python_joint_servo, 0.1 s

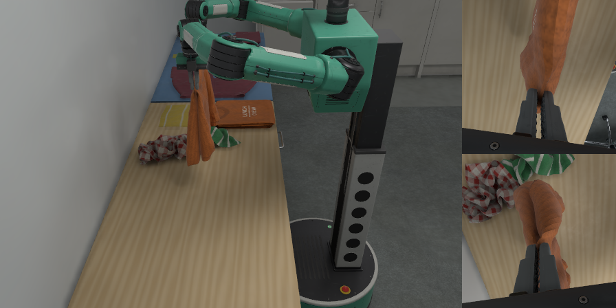R joints 94 40 -79 105 96 -102 -24, 561 -171 1262, 0 1 -100, -100 0 0, 3. L joints 112 26 -102 100 -72 84 -19, 561 65 1261, 0 -1 -100, -100 0 0, 6. Torso joints 808. Base. Camera 379 1436 1896, 3 -82 -57, -100 -2 -3
right.servo_j([1.637, 0.705, -1.377, 1.834, 1.679, -1.774, -0.422])
right.gripper.move(0.003)
left.servo_j([1.949, 0.454, -1.781, 1.739, -1.249, 1.472, -0.338])
left.gripper.move(0.006)
torso.move(0.808)
base.move(0.000, 0.000, 0.000)

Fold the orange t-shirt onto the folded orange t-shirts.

right.servo_j([1.637, 0.705, -1.377, 1.834, 1.679, -1.774, -0.424])
right.gripper.move(0.000)
left.gripper.move(0.007)
base.move(-0.014, -0.064, 0.001)
